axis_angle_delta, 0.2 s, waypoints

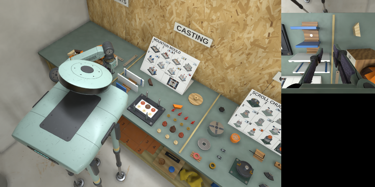R 496 123 156, 0 0 -100, 21 98 0, 31. Base. Camera -350 -478 1318, 55 23 -81, 44 -90 5

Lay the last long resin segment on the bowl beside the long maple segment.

position: 0.1 -0.8 1.3; rotation: 0.26 -0.96 -0.02 0.1; gripper: 4.0
base: 0.0 0.0 0.0
